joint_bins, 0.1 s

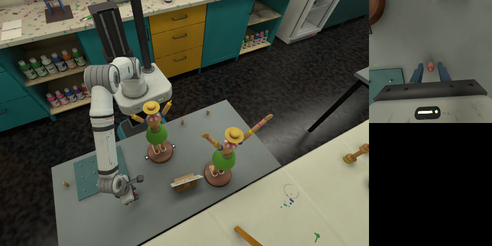R joints 28 51 85 15 49 57, 609 -244 754, 2 21 -98, 100 -10 0, 37. Torso joints 425. Base. Camera 924 -171 1662, -49 30 -82, 51 86 1

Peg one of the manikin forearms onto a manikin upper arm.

128 128 128 128 128 128 86 128 128 128 128
